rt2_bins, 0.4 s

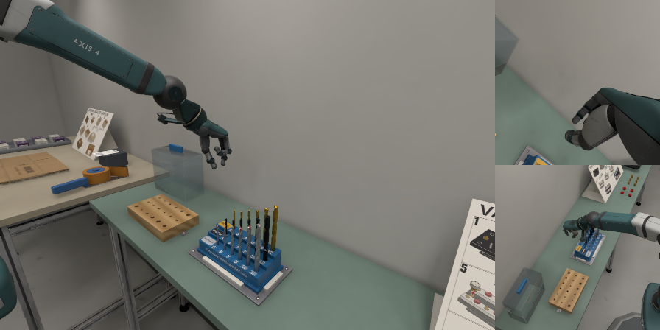R 573 -255 236, 4 -14 -99, 94 -33 8, 7, tips 15 31 124, 16 63 125, 7 43 74. Base. Camera 15 -613 460, 85 40 -33, 43 -90 2

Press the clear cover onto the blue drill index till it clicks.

0 164 193 131 146 122 138 237 128 128 128 128 128 128 128 128 128 128 128 128
